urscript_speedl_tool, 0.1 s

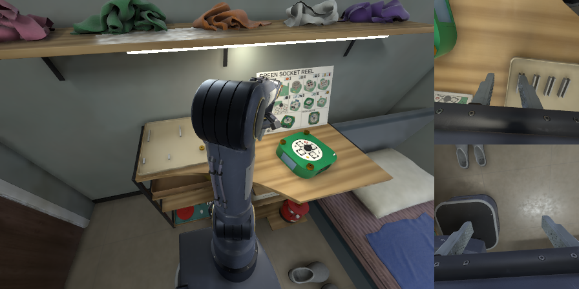R 420 467 -350, 0 100 0, 20 0 -98, 110. L 162 444 446, 1 100 0, -97 1 -26, 38. Base. Head 78 47. Camera 1309, 0 73 68, 100 0 0

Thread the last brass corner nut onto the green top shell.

speedl(in_tool([0.000, 0.000, 0.000, 0.00, 0.00, 0.00]), a=5) # right
rq_move(0) # right
speedl(in_tool([-0.091, 0.171, 0.022, -0.04, 0.02, -1.29]), a=5) # left
rq_move(166) # left
set_base([0.000, 0.000, 0.00])
set_head([0.00, 0.00])
